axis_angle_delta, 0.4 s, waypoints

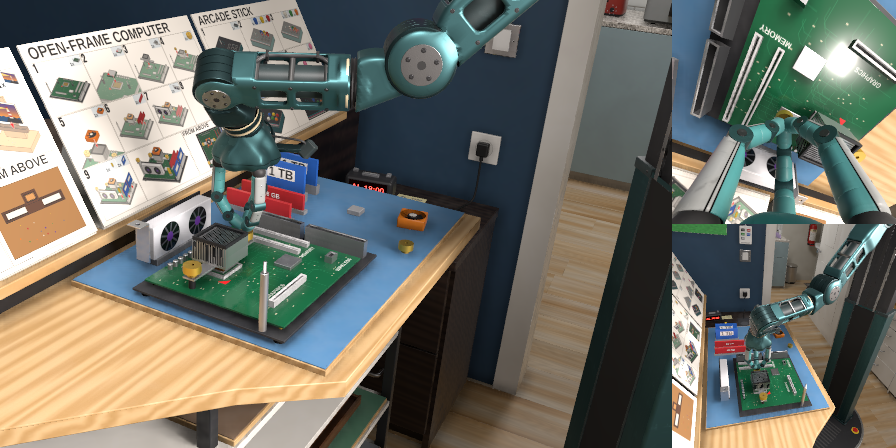R 532 -96 88, 0 0 -100, 49 87 0, 0, tips 0 -6 152, 6 3 153, -6 4 151. Base. Camera 478 946 563, -8 -91 -41, -100 5 7

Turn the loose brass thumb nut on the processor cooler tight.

position: 0.0 -0.1 0.1; rotation: 0.00 -0.01 1.00 4.7; gripper: 1.3; thumb: 0.0 1.8 -1.0; index: -2.2 -1.3 -1.6; middle: 1.9 -1.0 -1.3
base: 0.0 0.0 0.0
